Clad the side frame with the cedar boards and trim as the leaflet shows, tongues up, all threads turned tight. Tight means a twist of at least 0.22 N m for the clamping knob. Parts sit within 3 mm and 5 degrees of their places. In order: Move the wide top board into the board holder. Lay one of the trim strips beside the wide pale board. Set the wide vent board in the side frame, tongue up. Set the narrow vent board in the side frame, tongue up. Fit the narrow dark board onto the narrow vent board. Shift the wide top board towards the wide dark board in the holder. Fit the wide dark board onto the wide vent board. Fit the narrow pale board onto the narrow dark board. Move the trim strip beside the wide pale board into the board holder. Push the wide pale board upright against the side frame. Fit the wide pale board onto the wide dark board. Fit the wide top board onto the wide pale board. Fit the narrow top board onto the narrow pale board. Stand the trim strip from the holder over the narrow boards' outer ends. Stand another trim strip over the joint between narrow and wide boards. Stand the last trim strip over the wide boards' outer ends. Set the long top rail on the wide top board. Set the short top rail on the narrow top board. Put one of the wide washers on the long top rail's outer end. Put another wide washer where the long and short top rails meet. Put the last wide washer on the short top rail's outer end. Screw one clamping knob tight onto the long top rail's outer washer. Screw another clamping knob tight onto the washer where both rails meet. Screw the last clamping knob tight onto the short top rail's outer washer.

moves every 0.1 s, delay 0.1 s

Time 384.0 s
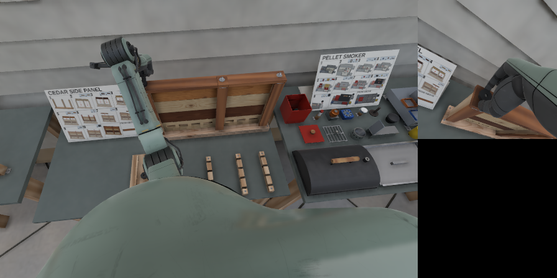C560 R432650403498600500520500598014t520533648i520579650m508553577r487550568e464638307 E476560

R501500499499542499500m500501499r500501499
R500500499499541498500
R500499499500527498500
R501499499500510499500
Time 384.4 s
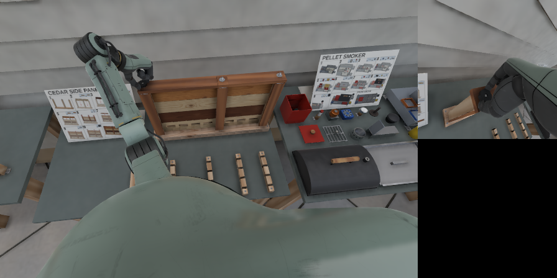C560 R432650403500600501568500573015t519532648i520579650m508554576r487551567e455629311 E476560

hold
hold
R501499499500500500500
hold
hold
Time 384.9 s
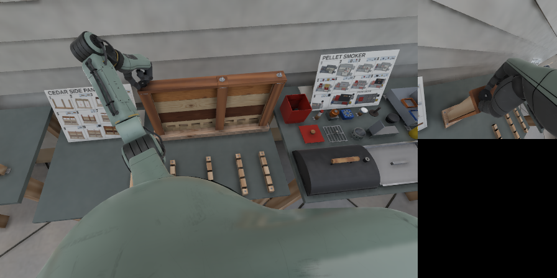C560 R432650403500600501570500572016t519532649i521579650m508554576r487551567e454629311 E476560

hold
Rt502518495i503482495
Rt501505499i501495499
Rt500499500i500501500
hold
R500499499i499500500
Rt500499500i499500500
Rt500497500i500502500
Rt500496499i500503499
